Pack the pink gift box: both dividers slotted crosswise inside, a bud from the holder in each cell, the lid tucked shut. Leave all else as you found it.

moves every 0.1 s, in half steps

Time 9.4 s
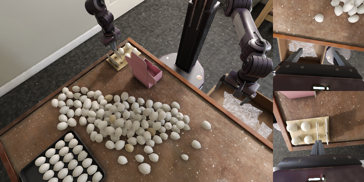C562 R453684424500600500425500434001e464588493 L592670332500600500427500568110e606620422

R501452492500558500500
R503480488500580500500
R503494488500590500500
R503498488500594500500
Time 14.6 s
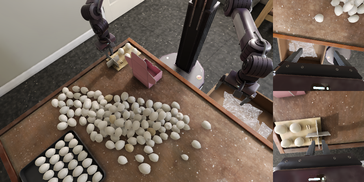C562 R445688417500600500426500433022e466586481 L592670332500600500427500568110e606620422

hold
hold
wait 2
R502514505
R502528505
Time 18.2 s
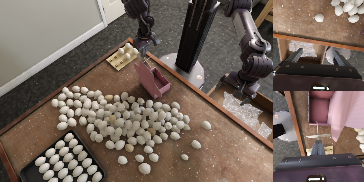C562 R498669395493600494427491432001e472582464 L593670332500600500427500568110e606621422

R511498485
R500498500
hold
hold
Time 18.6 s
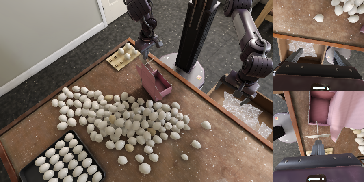C562 R499669393493600493427490433001e474582462 L592670332500600500427500568110e606621422

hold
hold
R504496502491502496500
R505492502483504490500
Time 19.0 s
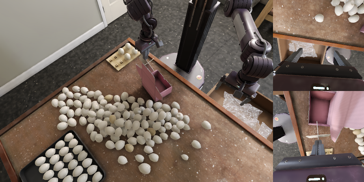C562 R500669392494599491426489433001e473582464 L593670332500600500427500568110e606621422

R506490505480504487500
R508490501480506487500
R509490495479506488500
R512494488479504488500
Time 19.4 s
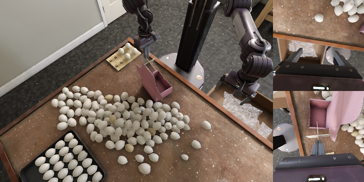C562 R501667392503597475422487438001e467584475 L592670332500600500427500568110e605621422

R519496471480504487500
R526498457480506487500
R530500448480506487500
R529502445481504489500
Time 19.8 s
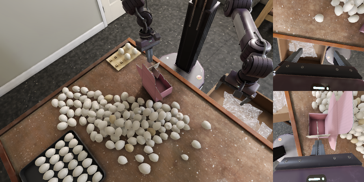C562 R507667383511591461419486444001e468587478 L592670332500600500427500568110e606621422

R528500447481504489500
R524500456483504490500e514508489
R515498476490502493500
hold
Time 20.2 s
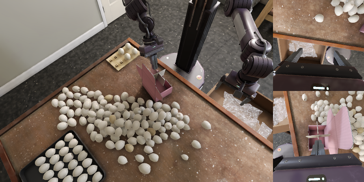C562 R512667373516586451416485447001e471590476 L593670332500600500427500568110e606620422

R499498502
hold
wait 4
R500500504
hold
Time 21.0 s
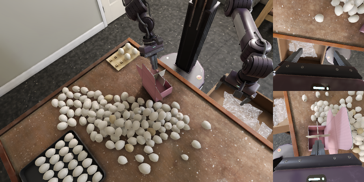C562 R512667373516585451416486447001e471590476 L593670332500600500427500568110e606620422

hold
hold
R499520497500502500500
R499542493500504500500
R502546495
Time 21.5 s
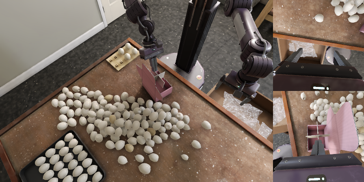C562 R511672372516586451415486449001e473591474 L592670332500600500427500568110e606620422

R501544498500502500500
R500540500
R499538502501500498500
R499538502502500495500
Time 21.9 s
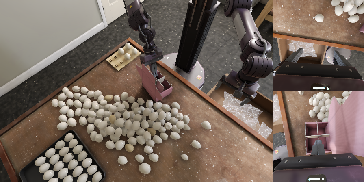C562 R512681371515586451415486449001e477594473 L593670332500600500427500568110e606620422

R497538501502500495500
R498536499
R499534502
R501520503500500500500
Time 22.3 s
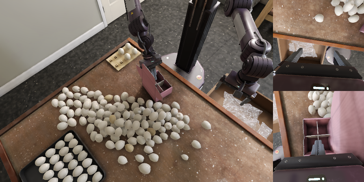C562 R511691371518586452415489449001e482597470 L593670332500600500427500568110e606620422

hold
hold
hold
hold
